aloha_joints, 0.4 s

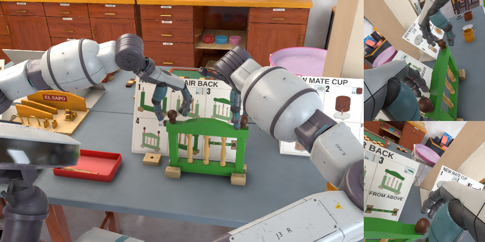R joints 143 55 -89 106 69 -88 66, 796 -281 1049, 0 -1 -100, 96 -29 0, 59, tips 21 18 153, 34 98 154, 9 97 154. L joints 137 32 -81 100 86 -70 27, 763 -51 1048, -1 0 -100, -72 69 1, 59, tips 22 -18 153, 34 -99 154, 10 -98 155. Torso joints 277. Camera -158 -426 1634, 80 29 -53, 33 -94 -2
[2.391, 0.558, -1.417, 1.742, 1.498, -1.214, 0.474, 0.50, 0.022, -0.018, 0.153, 0.034, -0.099, 0.154, 0.010, -0.098, 0.155, 2.498, 0.965, -1.547, 1.848, 1.208, -1.527, 1.148, 0.50, 0.021, 0.018, 0.153, 0.034, 0.098, 0.154, 0.009, 0.097, 0.154, 0.277]

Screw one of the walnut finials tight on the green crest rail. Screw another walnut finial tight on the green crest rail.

[2.385, 0.491, -1.389, 1.794, 1.216, -1.498, 1.087, 0.51, 0.022, -0.018, 0.153, 0.034, -0.099, 0.154, 0.010, -0.098, 0.155, 2.440, 1.046, -1.476, 1.778, 1.489, -1.244, 0.441, 0.51, 0.021, 0.017, 0.153, 0.033, 0.099, 0.154, 0.009, 0.098, 0.154, 0.276]
